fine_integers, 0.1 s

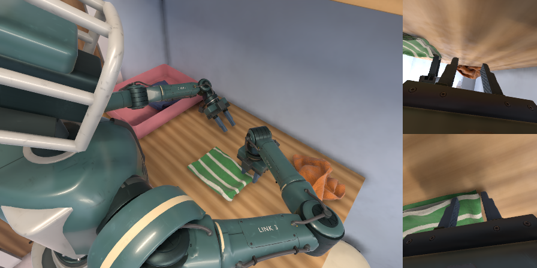R 480 -166 778, 0 -5 -100, -10 -99 5, 43. L 607 45 806, -3 -81 -58, 100 -3 0, 45. Base. Camera 19 -340 1475, 50 47 -72, 70 -72 2
47991,-16568,77800,30917,-1618,37,4349,60739,4501,80560,16839,16276,-8604,4467,0,0,0

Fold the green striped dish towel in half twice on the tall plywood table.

47953,-16496,77699,30823,-1614,76,3949,60754,4517,80562,16839,16274,-8603,4467,-9,0,0
